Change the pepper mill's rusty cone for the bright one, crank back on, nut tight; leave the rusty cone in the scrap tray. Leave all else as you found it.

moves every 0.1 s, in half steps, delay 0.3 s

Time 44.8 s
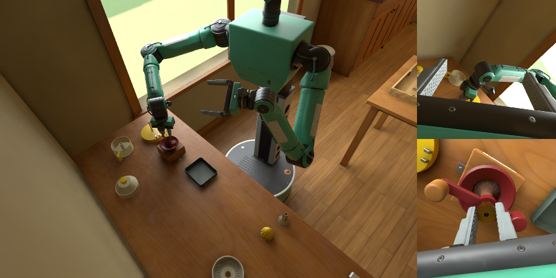C550 R430749467500600500600500494026e414682558 L490657429404507526521459589110e589733415

R502498502502388500500
R502498502500386500500
R502498500500386500500
R502496500502388500500e498488490
R502496500502388500500
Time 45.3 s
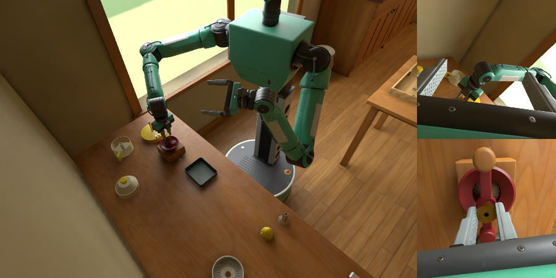C550 R430749467500600500556500583026e414680557 L490657429404507526521459589110e589733415

R502494500502388500500
R502494500502386500500
R502492500500386500500e498486492
R502492502500388500500e498484492
R502492502500396500500e499488494
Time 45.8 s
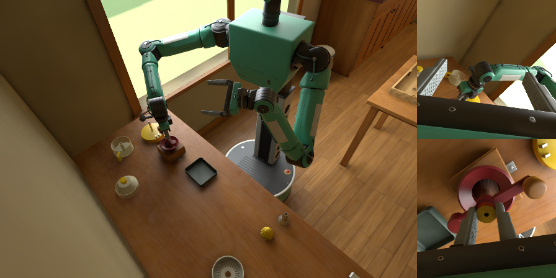C550 R430749467500600500458500591026e413677557 L490657429404507526520459589110e589733415

R502492502500434500500
R502490500500474500500
R502486500
R502482502
R502478502
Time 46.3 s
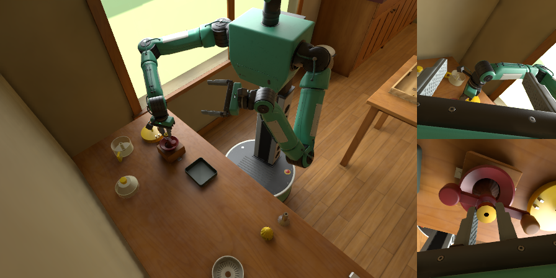C550 R430748467500600500405500531026e413674557 L490657429404507526521459589110e589733415

R504476501
R504474499
R502472500
R502474502
R502478502
